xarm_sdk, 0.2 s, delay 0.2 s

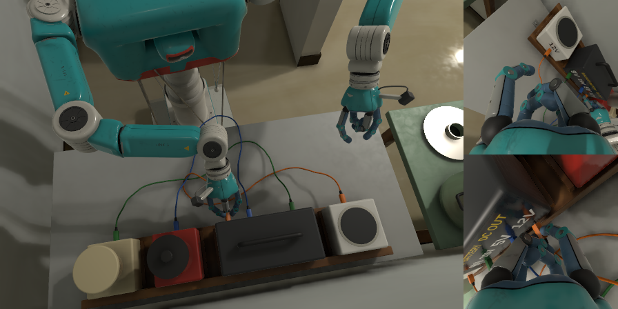R 613 29 64, 64 -3 -77, -77 4 -64, 0, tips 0 18 96, 8 0 123, 0 -16 69, -13 0 125. L 537 377 188, 66 -6 -75, 75 -5 66, 0, tips 0 -17 96, 21 0 123, 0 16 69, -21 0 123. Base. Camera 724 9 840, -32 9 -94, 26 97 1
right.set_servo_cartesian([612.8, 29.4, 63.9, -140.5, 0.2, -92.6])
right.set_gripper_position(0)
right.move_thumb(0.0, 17.5, 96.3)
right.move_index(7.9, 0.0, 122.6)
right.move_middle(0.0, -16.1, 69.0)
right.move_ring(-12.8, 0.0, 125.3)
left.set_servo_cartesian([537.3, 376.7, 187.9, 138.7, 0.7, 85.8])
left.set_gripper_position(0)
left.move_thumb(0.0, -17.0, 96.1)
left.move_index(21.5, 0.0, 123.1)
left.move_middle(0.0, 16.0, 69.3)
left.move_ring(-21.4, 0.0, 123.3)
base.move(0.0, 0.0, 0.0)

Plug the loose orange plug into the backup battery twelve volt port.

right.set_servo_cartesian([617.1, 30.4, 60.2, -140.2, 0.2, -92.8])
right.move_thumb(0.0, 23.3, 85.0)
right.move_index(-2.1, 0.0, 116.9)
right.move_middle(0.0, -17.0, 76.7)
right.move_ring(-0.5, 0.0, 119.6)
left.set_servo_cartesian([537.9, 376.7, 187.6, 138.7, 0.7, 85.8])
left.set_gripper_position(3)
left.move_thumb(0.0, -23.1, 85.2)
left.move_index(21.7, 0.0, 123.1)
left.move_middle(0.0, 17.2, 77.2)
left.move_ring(-21.2, 0.0, 123.2)
